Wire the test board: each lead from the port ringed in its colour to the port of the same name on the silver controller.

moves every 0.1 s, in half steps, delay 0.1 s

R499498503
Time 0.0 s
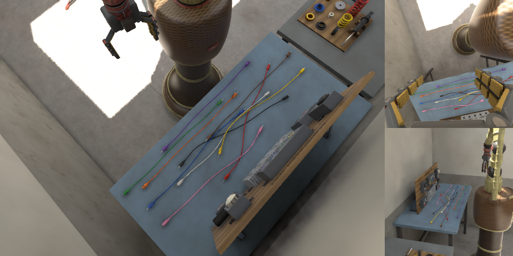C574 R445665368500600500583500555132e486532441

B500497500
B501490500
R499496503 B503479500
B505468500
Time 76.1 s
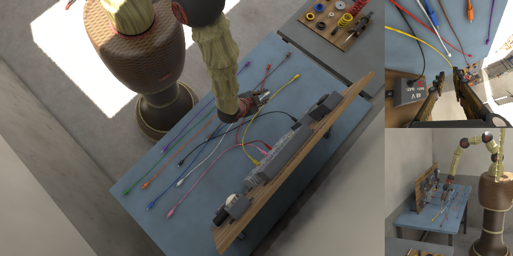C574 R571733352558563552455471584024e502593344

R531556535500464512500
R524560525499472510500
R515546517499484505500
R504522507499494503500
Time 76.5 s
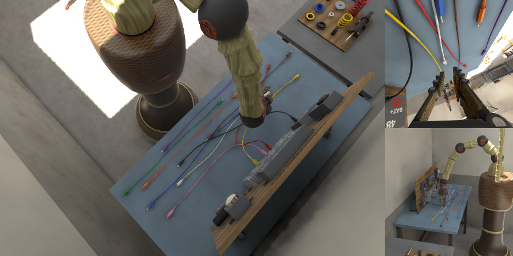C574 R577745359539566564439466572024e513606344

hold
hold
hold
R505504509
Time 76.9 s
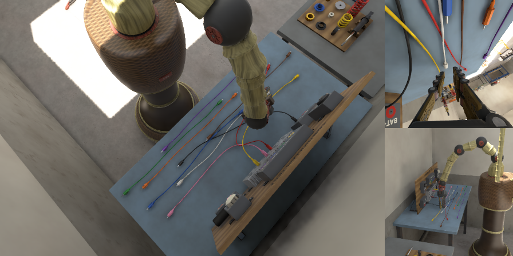C574 R578747359538567564439466571024e513606344

R509512515
R508518514
R501520506
R497520502
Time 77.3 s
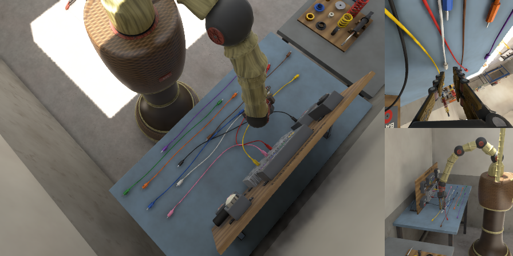C574 R580750361538567564439466571024e515609345

R496518500
R499514498
R498512501500500500476
R498508501
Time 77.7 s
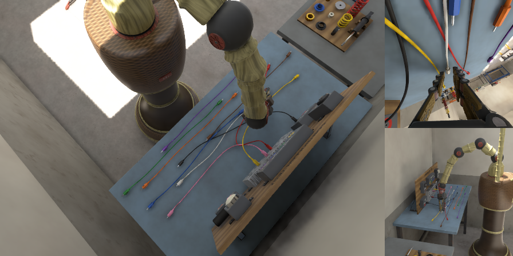C574 R579754361538567564439466571024e515613344

R498504501
hold
R495500503
hold
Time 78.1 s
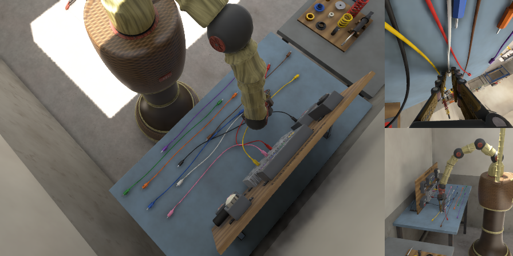C574 R580755361537567565439465571013e515614344

hold
hold
R496494500
R493476500499504498500
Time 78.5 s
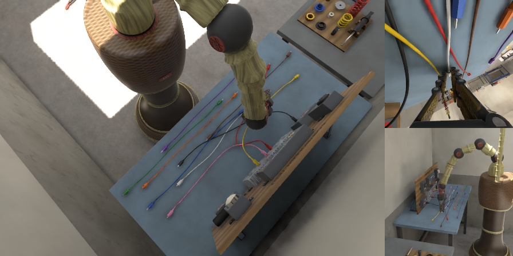C574 R580755361538566565439465571012e515614344

R490450495498510497500
R484420489495520496500
R475404482495530496500
R463404466495536496500
